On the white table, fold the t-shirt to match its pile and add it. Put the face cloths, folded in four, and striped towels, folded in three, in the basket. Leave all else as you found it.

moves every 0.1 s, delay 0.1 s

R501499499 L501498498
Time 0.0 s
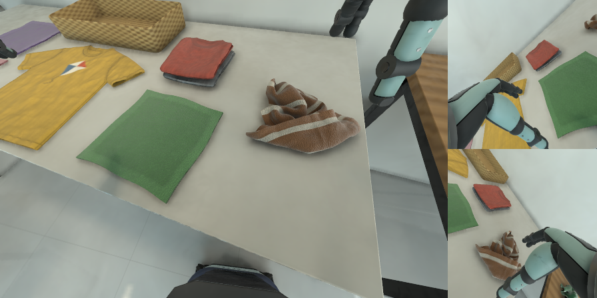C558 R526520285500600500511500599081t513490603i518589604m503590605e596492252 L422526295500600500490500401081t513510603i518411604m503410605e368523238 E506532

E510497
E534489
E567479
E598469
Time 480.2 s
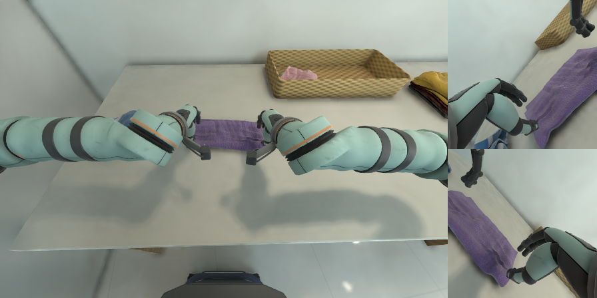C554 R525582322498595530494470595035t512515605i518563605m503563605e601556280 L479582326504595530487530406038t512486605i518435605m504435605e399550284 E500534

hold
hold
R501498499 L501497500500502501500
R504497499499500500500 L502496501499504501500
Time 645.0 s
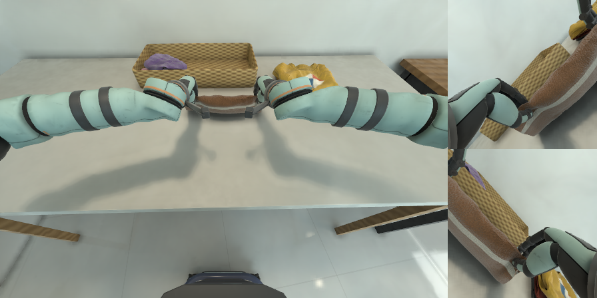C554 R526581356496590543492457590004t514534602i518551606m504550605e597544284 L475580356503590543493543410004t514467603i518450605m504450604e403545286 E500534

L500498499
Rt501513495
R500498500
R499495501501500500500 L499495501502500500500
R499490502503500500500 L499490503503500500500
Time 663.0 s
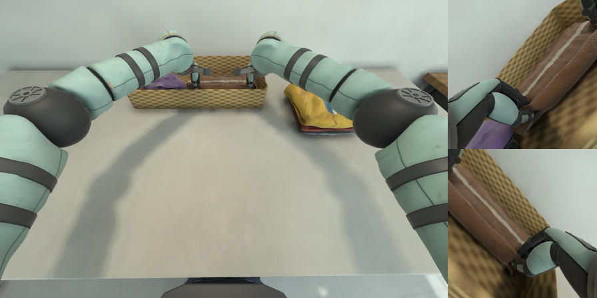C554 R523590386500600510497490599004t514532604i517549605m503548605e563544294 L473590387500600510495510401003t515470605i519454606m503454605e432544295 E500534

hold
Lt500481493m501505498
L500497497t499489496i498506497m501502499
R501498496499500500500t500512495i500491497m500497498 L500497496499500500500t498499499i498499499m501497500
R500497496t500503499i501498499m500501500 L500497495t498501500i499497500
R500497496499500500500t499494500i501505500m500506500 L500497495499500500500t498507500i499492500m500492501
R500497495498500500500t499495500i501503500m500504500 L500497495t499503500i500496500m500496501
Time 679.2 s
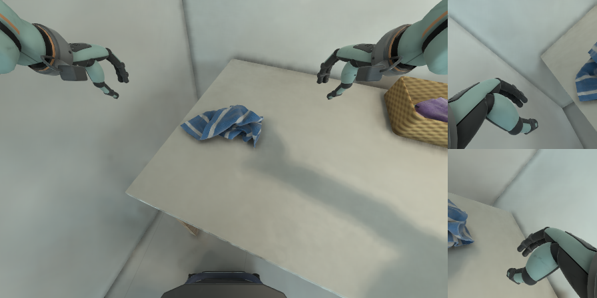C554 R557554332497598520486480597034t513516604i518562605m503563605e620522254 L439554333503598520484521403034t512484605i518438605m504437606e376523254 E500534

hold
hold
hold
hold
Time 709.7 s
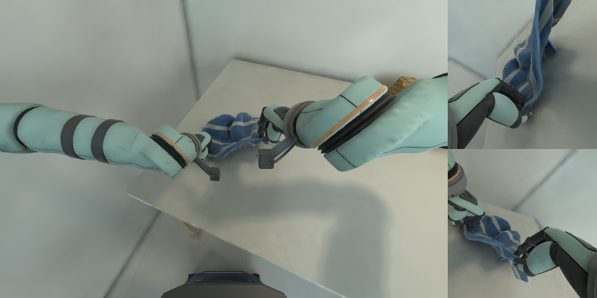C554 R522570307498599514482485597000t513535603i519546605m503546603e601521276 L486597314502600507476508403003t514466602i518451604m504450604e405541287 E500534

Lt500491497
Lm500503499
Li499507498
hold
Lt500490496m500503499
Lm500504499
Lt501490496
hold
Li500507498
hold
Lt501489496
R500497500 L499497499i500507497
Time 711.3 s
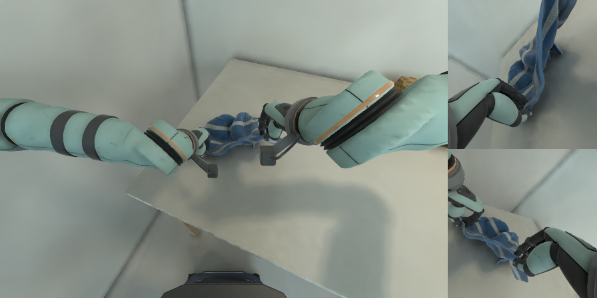C554 R522567309497598517482483597000t513535603i519546605m503546603e602520275 L484591315503599511477511403001t514466603i517451604m503452604e403537286 E500534

R501484505505500501500 L492466501505498499500
R500482506505500501500 L492463501506498499500t501488495
R500481507505501501500 L492463502506498499500
R501479508505501501500 L492462503506498499500
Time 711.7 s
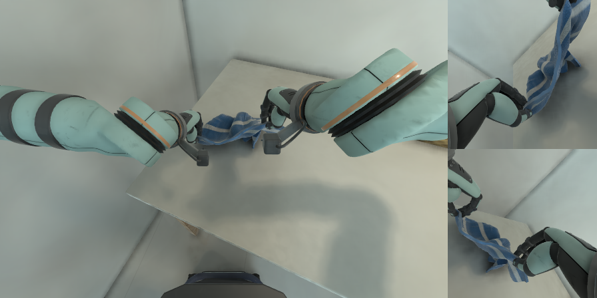C554 R522561312496597523483476596000t513535603i519546605m503546603e603519274 L481578316504598518480519404001t513465603i517451604m503452605e400531283 E500534

R501477509505501501500 L493463503506499499500
R500476509505501501500 L494463504506499499500
R499475510506500501500 L495463505506498499500t501489496
R499474511506500501500 L496463506507498499500
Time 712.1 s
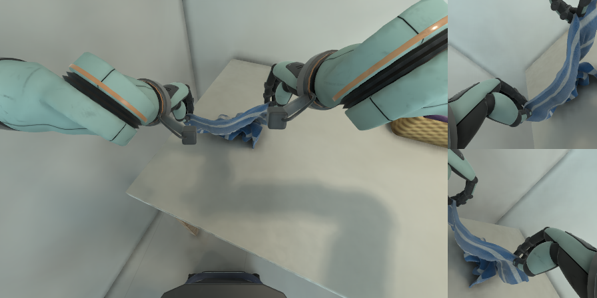C554 R522551316495595530484469594000t513535603i519546605m503546603e603516273 L478562319505596527482527406000t513465603i517452604m503453604e397524279 E500534

R500473510505501501500 L496462507507499499500i500509497
R499471509505501501500 L497462506507499499500m500503499
R499470508506501501500e496491498 L497463505507499499500
R500470506506501501500 L498463505506499499500
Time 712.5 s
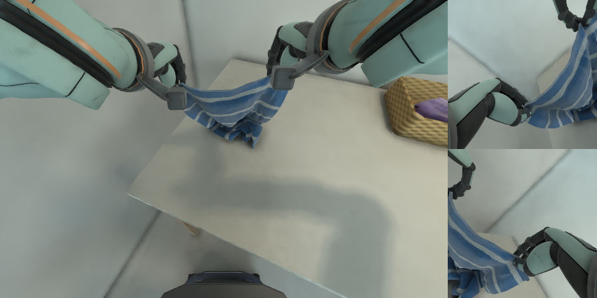C554 R522539322494592538486462591000t513535603i519546605m503546603e602514272 L476546322506593537484537409000t514464603i517451605m503453604e395518275 E500534

R500469504505501501500 L499462503506499499500t501489496e503487495
R500468503505500501500 L499462502506499499500i500510497e502486494
R500468502504500500500 L499463501505499499500m501503499
R500466501504500500500 L500462501504499500500t501488495
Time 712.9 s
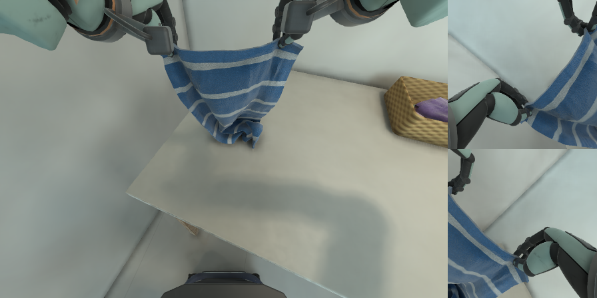C554 R522524324493589545487454588000t513535603i519546605m503546603e601508270 L476527324507589545487546412000t514464603i518452605m503454604e396510272 E500534

R500465501504500501500 L500462501504500500500i499510496m500503499
R501464501504501501500 L500462501504500499500
R501464501504501500500 L500462501504500499500
R500462500504500500500 L500461500504500499500
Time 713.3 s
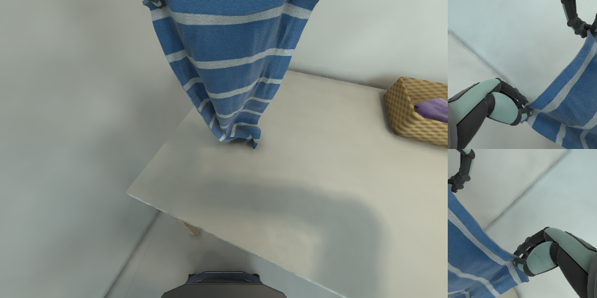C554 R522509326493586550488450586000t513535603i519546605m503546603e599504269 L476511326508586550487550415000t514465603i518452605m503455604e398505271 E500534

R500461499504500501500 L499462500504499500500m501503499
R500462499504500501500 L499464500504499500500
R500466500504500501500 L500468499503500499500
R500472499 L500474499503500499500
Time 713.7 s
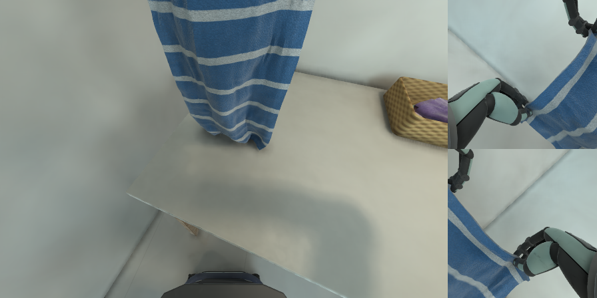C554 R522493326492584554488445583000t513535603i519546605m503546603e595499268 L476496326508584554488554417000t514465603i518452605m504455604e401501270 E500534

R500479499502501500500 L500480499
R500487499 L500487499
R500494498501500500500 L500494499501500500500
hold
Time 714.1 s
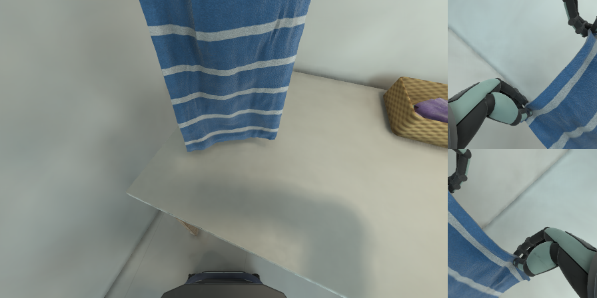C554 R522487326492583556489444582000t513535603i519546605m503546603e594497267 L476490326508583556488556418000t514465603i518452605m504455604e403499269 E500534

hold
L500499498
hold
hold
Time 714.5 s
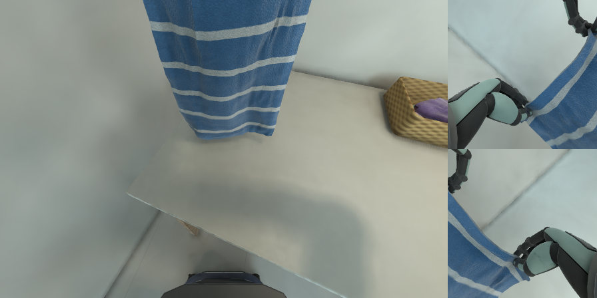C554 R522487326492582556489443582000t513535603i519546605m503546603e594497267 L475490326508583556488556418000t514465603i518452605m504455604e403499269 E500534

R499499499
hold
hold
R500498498
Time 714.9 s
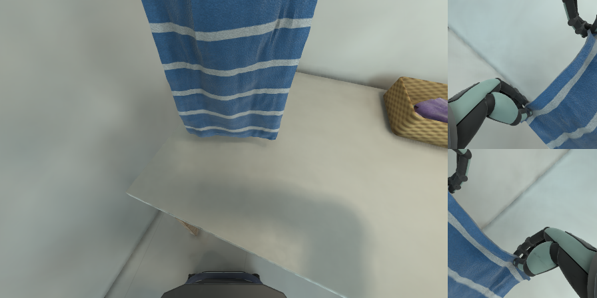C554 R522487326492582556489443582000t513535603i519546605m503546603e594497267 L475490326508583556488556418000t514465603i518452605m504455604e403499269 E500534

hold
hold
hold
hold
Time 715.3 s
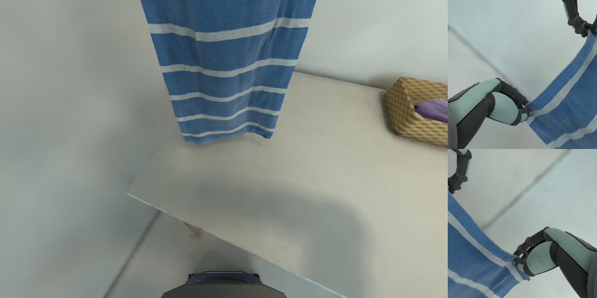C554 R522487326492582556489443582000t513535603i519546605m503546603e594497267 L476490326508583556488556418000t514465603i518452605m504455604e403499269 E500534

hold
hold
hold
hold
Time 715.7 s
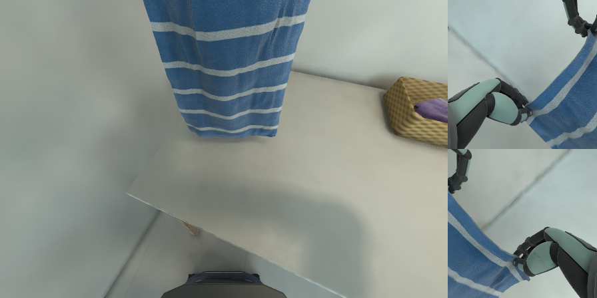C554 R522487326492582556489443582000t513535603i519546605m503546603e594497267 L476490326508583556488556418000t514465603i518452605m504455604e403499269 E500534

hold
hold
hold
hold
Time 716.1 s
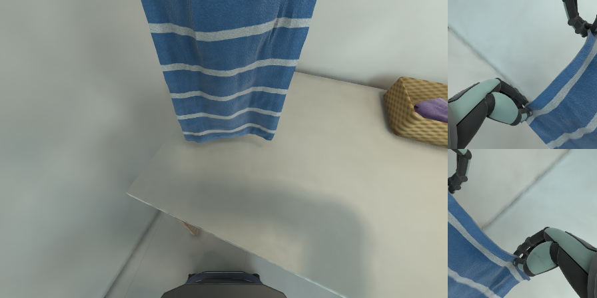C554 R522487326492582556489443582000t513535603i519546605m503546603e594497267 L476490326508583556488556418000t514465603i518452605m504455604e403499269 E500534

hold
hold
R500498495499500500500 L500496495499500500500
R501497492 L500494492
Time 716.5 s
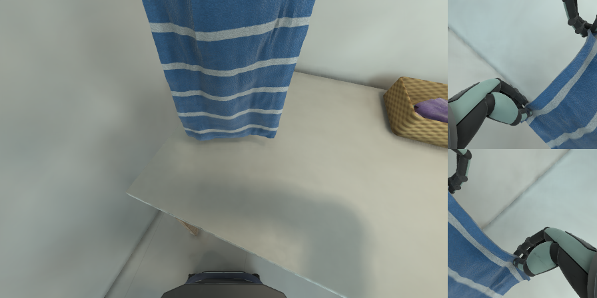C554 R522487326492583555489444582000t513535603i519546605m503546603e594497267 L475490326508583555488556418000t514465603i518452605m504455604e403499269 E500534

R502496490499500500500 L500493491499500501500
R501497490498500499500 L500492491498500501500
R501497491498500499500 L500493491
R501498492498500500500 L500494492499500500500
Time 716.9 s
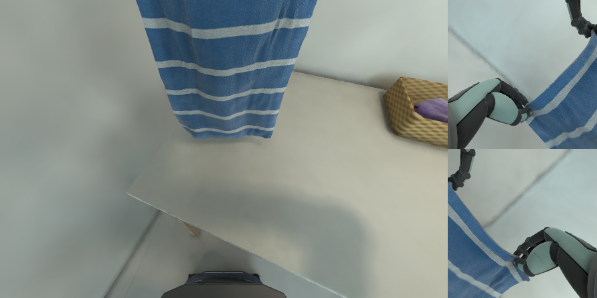C554 R523487322493584553488446583000t513535603i519546605m503546603e594496266 L475487322507584553488554417000t514465603i518452605m504455604e403497268 E500534

R501498494 L500496494499500500500
L500497497
hold
hold
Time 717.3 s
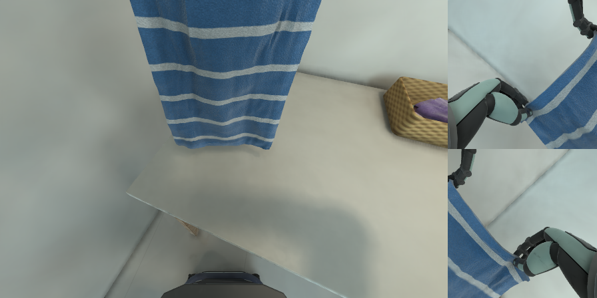C554 R523487321493585553489447584000t513535603i519546605m503546603e594495265 L475487321507585553488553416000t514465603i518452605m504455604e404496267 E500534

hold
hold
hold
B499497499
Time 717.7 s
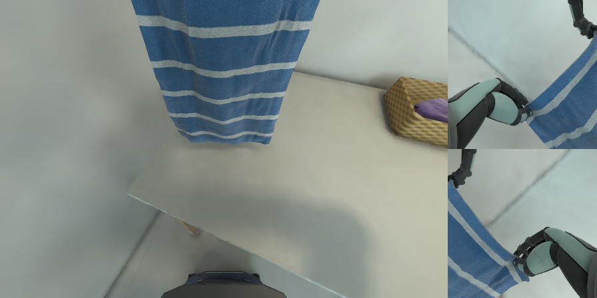C554 R523487321493585552489447584000t513535603i519546605m503546603e594495265 L475487321507585553488553416000t514465603i518452605m504455604e404496267 E500534

B497491496
B494484494
B491478491
B489471488
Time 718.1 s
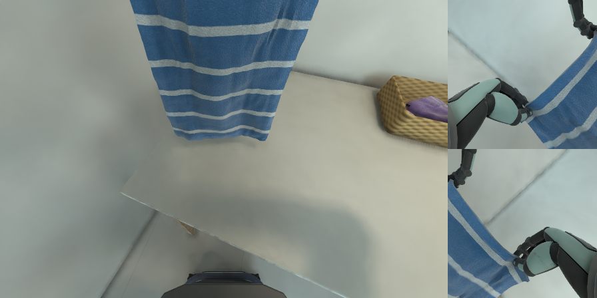C554 R523487321493585552488447584000t513535603i519546605m503546603e594495265 L476487321508585552488553416000t514465603i518452605m504455604e403496267 E500534

Lt500487495 B487465486
B485459484
Li499511496 B482454481
B480450479
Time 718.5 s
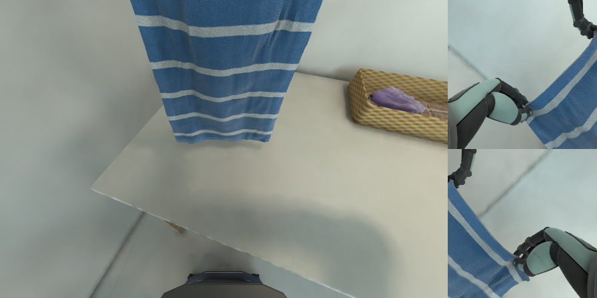C554 R523487321493585552489447584000t513535603i519546605m503546603e595495264 L475487321508585552488553416000t514464603i518452605m504455605e404496267 E500534

B479446477
Lm500504498 B477442476
B476439475
Rt502511496 B475437474
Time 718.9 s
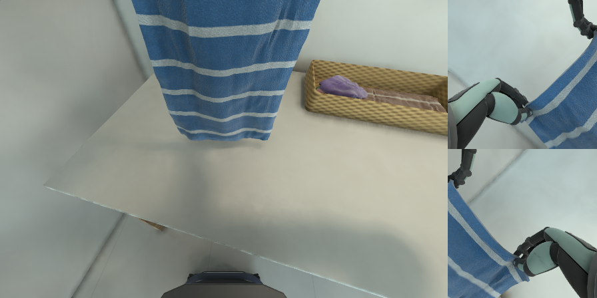C554 R523487321493585552489447584000t513535603i519546605m503546604e590495267 L475487321508585552488553416000t514464604i518452605m504455604e400496267 E500534

B475435473
B474434473
B474435473
B474435473
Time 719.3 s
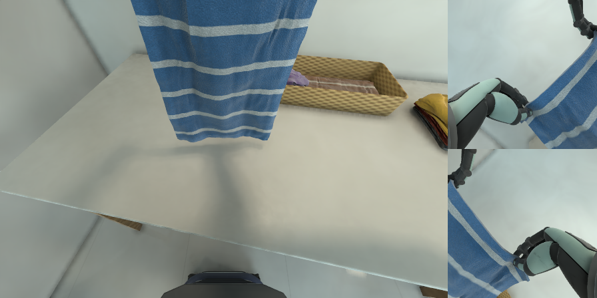C554 R523487321493585552489447584000t512535603i519546605m503546604e594495265 L475487321507585552488553416000t514464604i518452605m504455604e403496267 E500534

B475436474
B475438475
B477441476
B478444477
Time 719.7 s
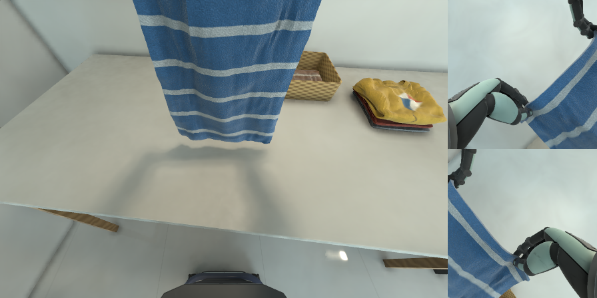C554 R523487321493585552489447584000t512535603i519546605m503546604e590495267 L475487321507585552488553416000t514464604i518452605m504455604e399496267 E500534

L498499499 B480448478
B481452480
B483457483
B486462485
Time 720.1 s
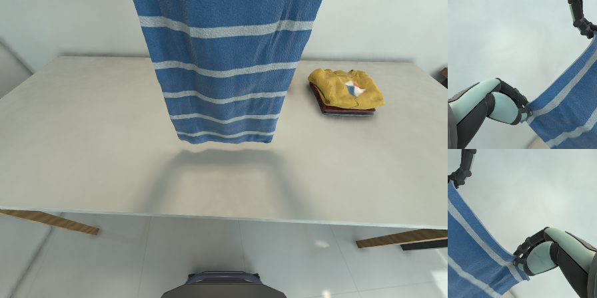C554 R523487321492585552489447584000t512535603i519546605m503546604e593495265 L475487321507585553488553416000t514464604i518452605m504455604e403496267 E500534

R497498499 B488469487
B490475490
B493481492
B496488495
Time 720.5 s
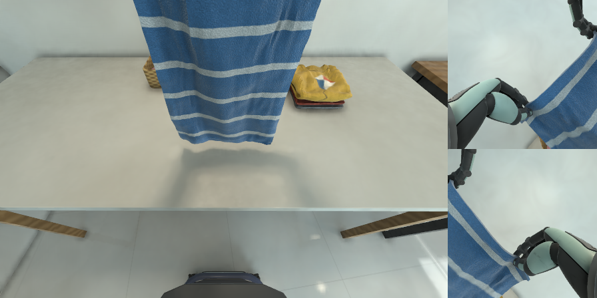C554 R522487321492585553489447584000t512535603i519546605m503546604e593495266 L475487321507585553488553416000t514464604i518452605m504455604e403496267 E500534

B498495498
hold
hold
hold
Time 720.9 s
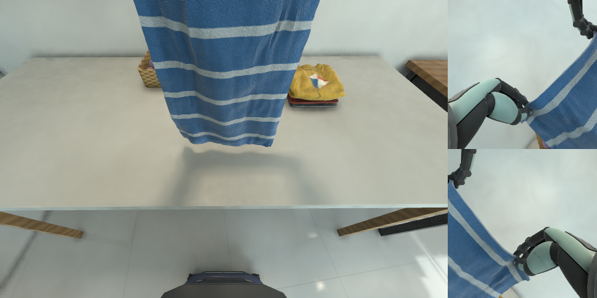C554 R523487321493585552488447584000t512535603i519546605m503546604e594495265 L475487321508585552488553416000t514464604i518452605m504455604e404496267 E500534

hold
hold
hold
hold
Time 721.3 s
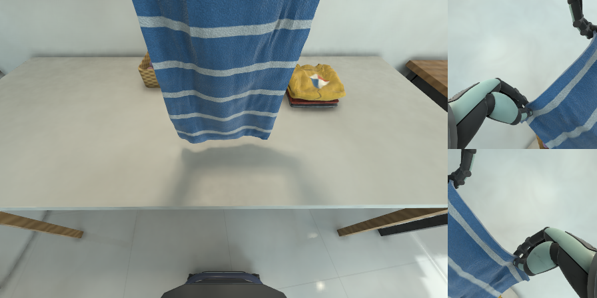C554 R523487321493585553489447584000t512535603i519546605m503546604e594495265 L475487321507585553488553416000t514464604i518452605m504455604e403496267 E500534

hold
hold
hold
hold
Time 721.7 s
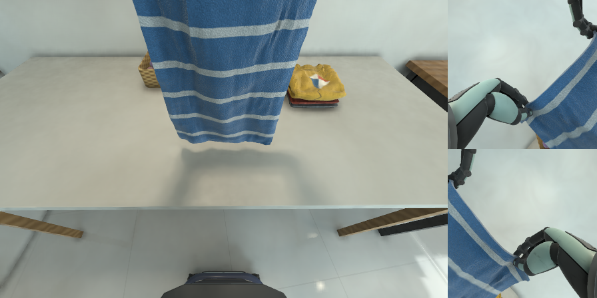C554 R523487321493585552489447584000t512535603i519546605m503546604e594495265 L475487321507585553488553416000t514464604i518452605m504455604e404496267 E500534

hold
hold
hold
hold
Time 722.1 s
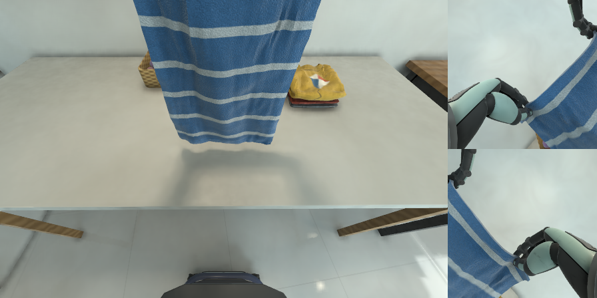C554 R523487321493585553489447584000t512535603i519546605m503546604e594495265 L475487321507585553488553416000t514464604i518452605m504455604e404496267 E500534

hold
hold
hold
hold
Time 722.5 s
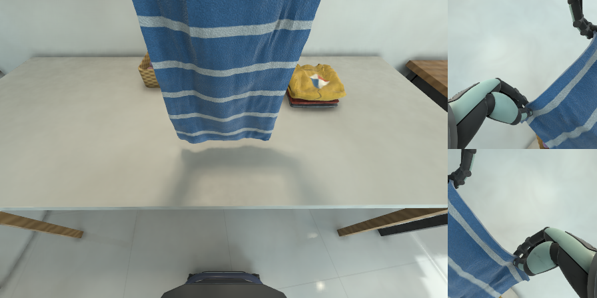C554 R523487321493585553489447584000t512535603i519546605m503546604e594495265 L475487321507585553488553416000t514464604i518452605m504455604e404496267 E500534

hold
hold
hold
hold
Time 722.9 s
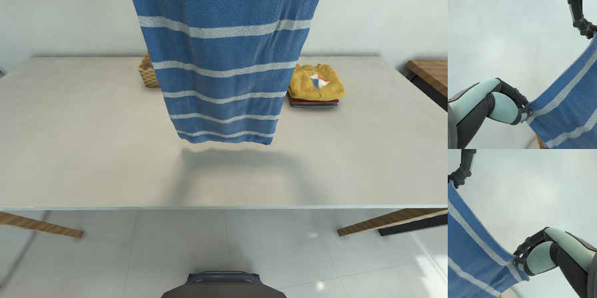C554 R523487321493585552489447584000t512535603i519546605m503546604e594495265 L475487321507585553488553416000t514464604i518452605m504455604e404496267 E500534

hold
hold
hold
hold
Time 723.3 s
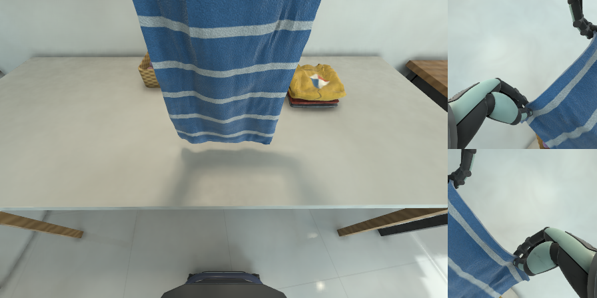C554 R523487321493585553489447584000t512535603i519546605m503546604e594495265 L475487321507585553488553416000t514464604i518452605m504455604e404496267 E500534

hold
hold
hold
hold
hold
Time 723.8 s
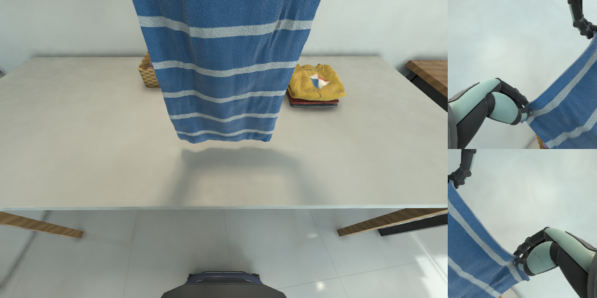C554 R523487321493585553489447584000t512535603i519546605m503546604e594495265 L475487321507585553488553416000t514464604i518452605m504455604e404496267 E500534

hold
hold
hold
hold
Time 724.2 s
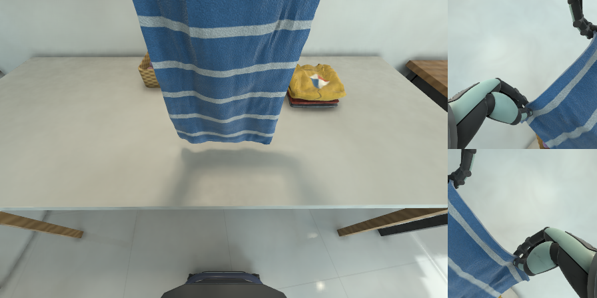C554 R523487321493585553489447584000t512535603i519546605m503546604e594495265 L475487321507585553488553416000t514464604i518452605m504455604e404496267 E500534

hold
hold
hold
hold
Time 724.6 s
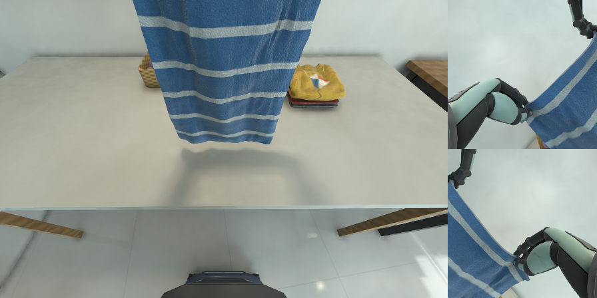C554 R523487321493585552489447584000t512535603i519546605m503546604e594495265 L475487321507585553488553416000t514464604i518452605m504455604e404496267 E500534

hold
hold
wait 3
R500499496 L500499496
R500500493499500500500 L500500493499500500500
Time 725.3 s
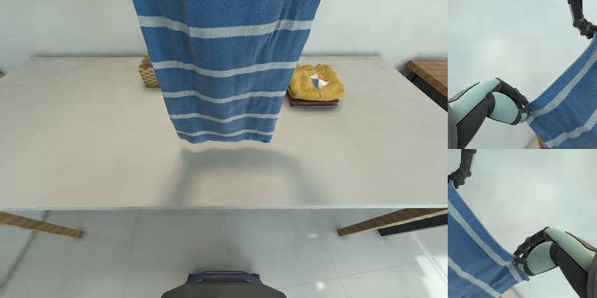C554 R523487321493585552489447584000t512535603i519546605m503546604e594495265 L475487321507585552488553416000t514464604i518452605m504455604e403496267 E500534

R500501490497501500500 L500501490497500500500
R500502488497501499500 L500502488497500501500
R500503485497500499500 L500503486496500501500
R500504484496501499500 L500504485496500500500
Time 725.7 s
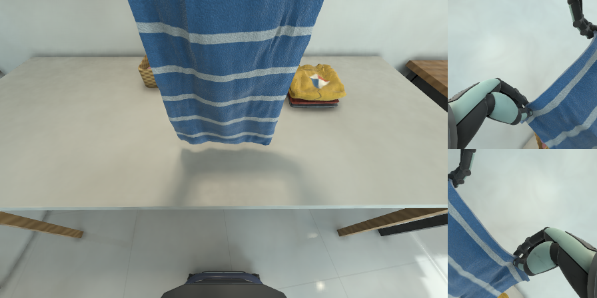C554 R523488317494587550489450586000t512535603i519546605m503546604e595494263 L475488317507587549487550414000t514464604i518452605m504455604e403494265 E500534

R501504485496501499500 L500504486496500500500
R501503487496501500500 L499503487496500501500
R500502490497500500500 L500502490497500501500
R500500493498500500500 L500501493
